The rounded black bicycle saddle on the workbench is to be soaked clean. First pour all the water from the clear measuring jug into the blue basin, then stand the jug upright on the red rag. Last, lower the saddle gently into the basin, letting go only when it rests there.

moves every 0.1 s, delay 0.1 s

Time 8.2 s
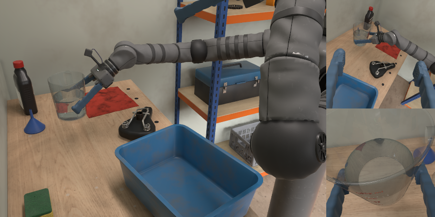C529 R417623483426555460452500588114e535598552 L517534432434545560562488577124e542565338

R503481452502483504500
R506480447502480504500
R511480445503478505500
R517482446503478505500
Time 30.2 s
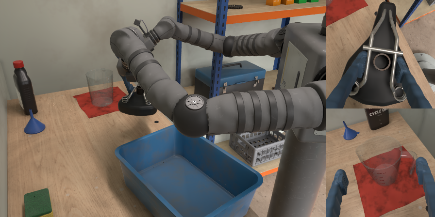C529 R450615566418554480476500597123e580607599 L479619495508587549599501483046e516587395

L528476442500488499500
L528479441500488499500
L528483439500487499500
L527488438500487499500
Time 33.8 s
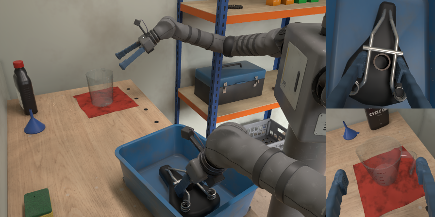C529 R450615566418554480476500597123e580607599 L515649405475586543586500551046e585586313

L500500500500500500526
L500500500
hold
L502495498
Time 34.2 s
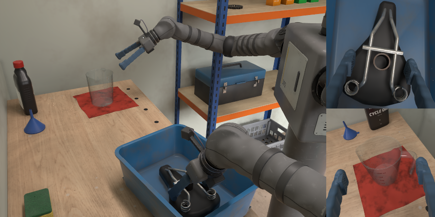C529 R450615566418554480476500597123e580607599 L515649405475586543586500551090e585586313

L504487493
L506477489
L509469485
L510463484
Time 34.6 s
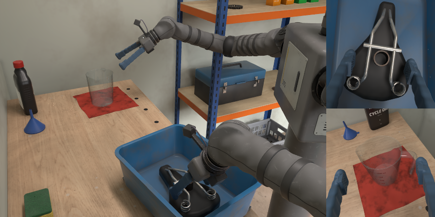C529 R450615566418554480476500597123e580607599 L516645403475586543586500551090e587583312

L510458484
L508453486
L507447488
L506442490
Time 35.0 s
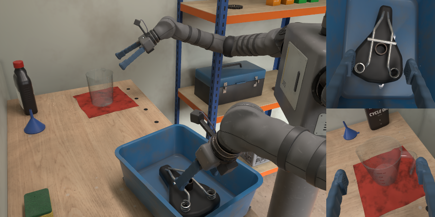C529 R450615566418554480476500597123e580607599 L519633399474586543586500551090e595574310

L506439491
L505440492
L505443492
L504451493
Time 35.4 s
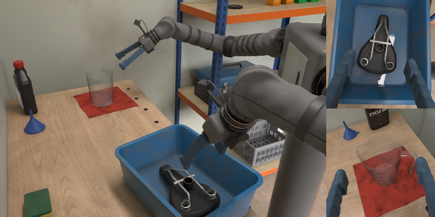C529 R450615566418554480476500597123e580607599 L522611394474586543586500551090e598570310

L503463495
L502476497
hold
hold
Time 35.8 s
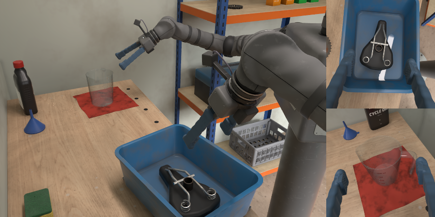C529 R450615566418554480476500597123e580607599 L523596392474586543586500551090e595572310

hold
hold
hold
hold
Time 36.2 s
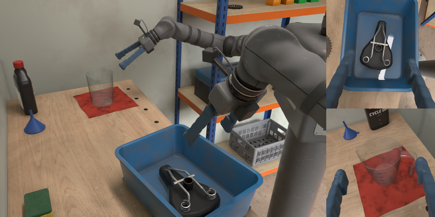C529 R450615566418554480476500597123e580607599 L523595392475586543586500551090e594572310

hold
hold
hold
hold
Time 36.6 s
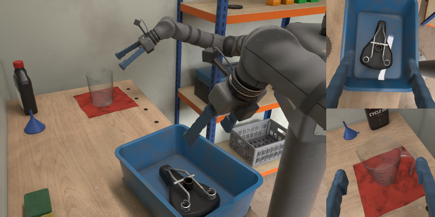C529 R450615566418554480476500597123e580607599 L523595392475586543586500551090e594573310

hold
hold
hold
hold
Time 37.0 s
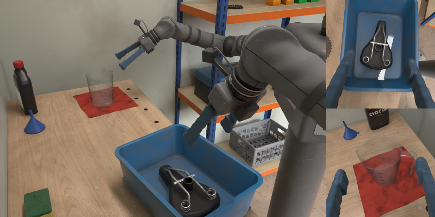C529 R450615566418554480476500597123e580607599 L523595392475586543586500551090e594573310

hold
hold
hold
hold
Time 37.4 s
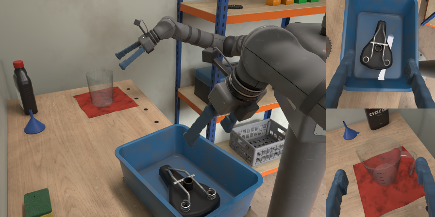C529 R450615566418554480476500597123e580607599 L523595392475586543586500551090e594573310

done
